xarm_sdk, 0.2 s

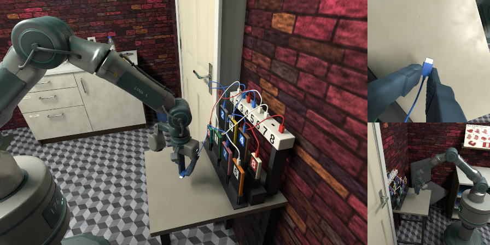R 649 -41 804, 0 3 -100, -71 70 2, 14. Base. Camera 559 -602 1360, 15 84 -52, 97 -22 -6
arm.set_servo_cartesian([648.7, -40.7, 804.2, 178.8, 1.5, -134.8])
arm.set_gripper_position(128)
base.move(0.0, 0.0, 0.0)

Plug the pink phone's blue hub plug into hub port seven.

arm.set_servo_cartesian([665.1, -59.2, 847.4, 190.7, 1.2, -121.4])
arm.set_gripper_position(0)
base.move(0.0, 0.1, 0.0)
